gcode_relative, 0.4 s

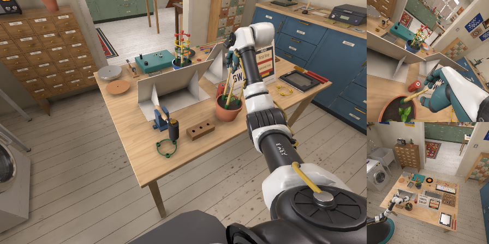R 590 -561 277, 7 -6 -100, 95 -30 9, 30, tips 15 25 124, 24 70 126, 7 69 125, -10 41 63, -21 40 58. Base. Head -27 47. Camera 74 -42 671, 59 -31 -74, -45 -89 1

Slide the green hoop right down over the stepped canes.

G91 G1 X0.1 Y11.6 Z46.9 A4.4 B-1.5 C-3.3 S29.9
M100 (ring) 0.0 -1.0 1.2
